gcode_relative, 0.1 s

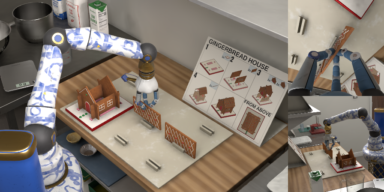R 374 -345 112, 3 3 -100, 71 -70 1, 3, tips 0 -12 146, 6 5 145, -7 5 145. Base. Camera -1065 -438 1256, 79 6 -61, 6 -100 -2

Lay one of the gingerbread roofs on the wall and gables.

G91 G1 X1.0 Y2.3 Z14.4 A0.9 B0.9 C-2.2 S0.0
M100 (index) -1.5 0.8 -0.1
M100 (middle) 1.0 0.2 -0.5
